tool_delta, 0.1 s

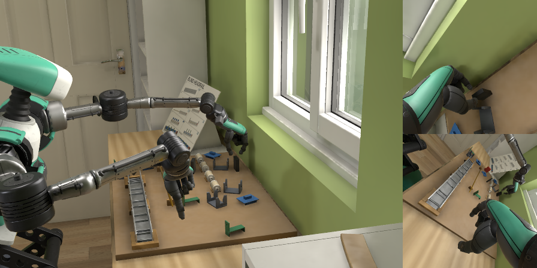R -78 546 1140, 16 99 3, -18 0 98, 44, tips 15 6 125, 15 87 125, 6 44 74, -10 40 66, -21 39 60. L 106 596 1693, -3 99 14, -98 0 -20, 11, tips 15 -28 124, 15 -65 125, 6 -44 75, -10 -40 66, -22 -39 59. Base. Camera 686, -1 30 96, 100 4 0

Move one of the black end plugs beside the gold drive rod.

R500500500500500500499t500500500i500500500m500500500r500500500l500500500 L504501510500500500500t500500500i500500500m500500500r500500500l501500500 B500500500
